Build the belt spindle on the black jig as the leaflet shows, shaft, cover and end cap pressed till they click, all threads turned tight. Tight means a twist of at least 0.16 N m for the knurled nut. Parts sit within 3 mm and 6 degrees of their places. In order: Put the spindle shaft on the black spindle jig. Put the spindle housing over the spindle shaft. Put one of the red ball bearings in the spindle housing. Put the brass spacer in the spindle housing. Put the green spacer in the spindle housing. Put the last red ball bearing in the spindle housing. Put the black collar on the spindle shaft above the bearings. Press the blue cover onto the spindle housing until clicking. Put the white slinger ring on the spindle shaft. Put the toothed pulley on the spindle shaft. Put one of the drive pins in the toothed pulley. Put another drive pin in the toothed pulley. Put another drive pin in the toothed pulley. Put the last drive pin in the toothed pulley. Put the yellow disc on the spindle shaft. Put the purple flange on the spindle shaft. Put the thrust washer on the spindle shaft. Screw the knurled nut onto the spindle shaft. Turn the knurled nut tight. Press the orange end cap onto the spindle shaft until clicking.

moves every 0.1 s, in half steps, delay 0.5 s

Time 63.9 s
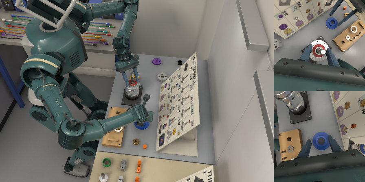C549 R513765437507586550599500487056e451694369 L501749479527587458416500446048e497694576

hold
L500492503
L501476511
L505470534
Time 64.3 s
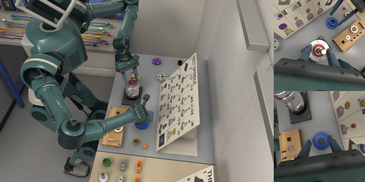C549 R513765437507586550599500487056e451694369 L501749479528586458416500446054e497695576

L511476563
L527488585500500500497e452490588
L544498589e445492585
L561506582502500501496
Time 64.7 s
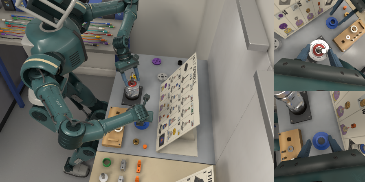C549 R513765437507586550599500487056e451694369 L501748479527587458416500446059e497694576

L573514572
L584520562500500500496
L587526555
L593528552500500500497
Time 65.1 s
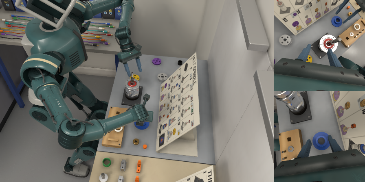C549 R513765437507586550599500488056e451693369 L505744493528586458416500446056e490692589

L591528548
L591526550501500498497
L589524553e508508491
L586524556e509506489
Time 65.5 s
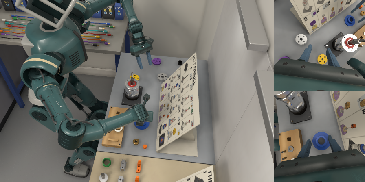C549 R513765437507586550599500487056e451694369 L521747508527586458416500446048e481693601

L586524559500500500500
L582524561
L584518562
L578516563501500498497
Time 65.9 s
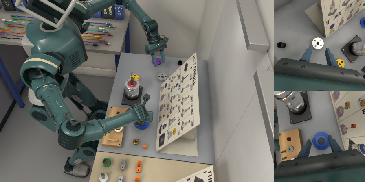C549 R513765437507586550599500487056e451694369 L541753519527586458416500446042e481696602

L568516556
L551520545
L527528524
L509526508
